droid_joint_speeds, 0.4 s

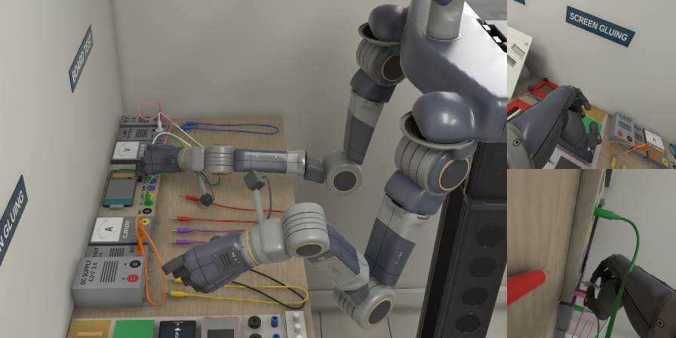R joints -15 19 14 76 -60 -34 -13, 640 -304 53, 38 -83 -40, 92 37 10, 0, tips 18 36 106, 19 56 108, 7 45 63, -10 43 56, -22 42 51. L joints 26 26 8 117 34 -90 40, 514 296 243, 50 -63 -59, -78 -62 0, 14, tips 17 -27 106, 17 -68 108, 6 -44 74, -10 -40 66, -21 -39 60. Torso joints 615. Base. Camera 430 1170 999, -3 -83 -55, -100 3 1

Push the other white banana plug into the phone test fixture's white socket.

[0.00, 0.01, 0.00, -0.03, -0.03, 0.01, 0.03, 1.00, 0.000, 0.002, 0.000, 0.002, -0.002, -0.002, 0.000, 0.000, 0.000, 0.000, 0.000, 0.000, 0.000, 0.000, 0.000, 0.00, 0.00, 0.00, 0.00, 0.00, 0.00, 0.00, 0.85, 0.000, 0.000, 0.000, 0.000, 0.000, 0.000, 0.000, 0.000, 0.000, 0.000, 0.000, 0.000, 0.000, 0.000, 0.000, 0.000, 0.000, 0.000, 0.000]
